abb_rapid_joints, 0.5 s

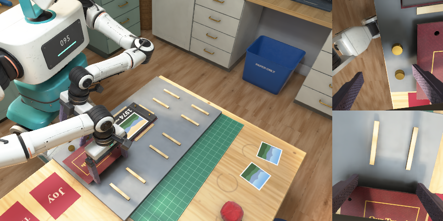R joints 93 51 -100 111 -91 82 -105, 425 -219 54, 0 0 -100, -26 -97 0, 122. L joints 73 -5 -85 106 -100 82 5, 219 -161 64, -19 -27 -94, 96 -26 -12, 103. Torso joints 303. Base. Camera 774 -610 880, -25 64 -73, 92 39 3
T_ROB_R: MoveAbsJ [93.3,50.7,-100.5,111.2,-90.6,81.8,-104.7], vmax, fine, tool0;
T_ROB_R: g_MoveTo 122.4;
T_ROB_L: MoveAbsJ [72.9,-4.9,-85.0,105.8,-99.6,82.2,4.9], vmax, fine, tool0;
T_ROB_L: g_MoveTo 102.8;
Set_torso [302.6];
Set_base [0.0,0.0,0.0];

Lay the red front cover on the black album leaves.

T_ROB_R: MoveAbsJ [94.6,50.9,-99.3,111.5,-88.2,83.8,-104.8], vmax, fine, tool0;
T_ROB_L: MoveAbsJ [74.4,-5.0,-83.3,106.1,-98.8,83.3,5.7], vmax, fine, tool0;
T_ROB_L: g_MoveTo 104.0;
Set_base [-0.1,0.0,0.0];
